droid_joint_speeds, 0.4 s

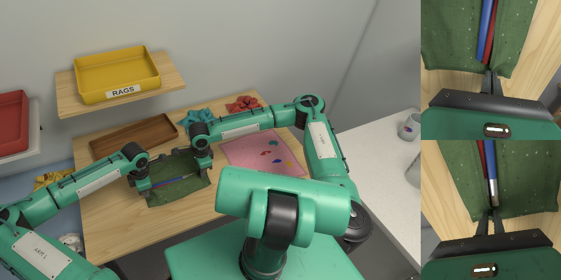R joints 92 27 -100 105 91 -81 -12, 526 -63 27, -4 0 -100, 100 0 -4, 12. L joints 88 41 -96 112 89 -85 -20, 518 160 27, -5 1 -100, -100 1 5, 3. Torso joints 627. Base. Camera -68 157 921, 61 -27 -74, -39 -92 1

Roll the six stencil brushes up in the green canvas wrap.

[-0.02, 0.01, 0.00, 0.00, 0.01, 0.01, 0.01, 0.89, 0.00, 0.00, 0.00, 0.00, 0.00, 0.00, 0.00, 0.96, 0.000, 0.000, 0.000, 0.000]
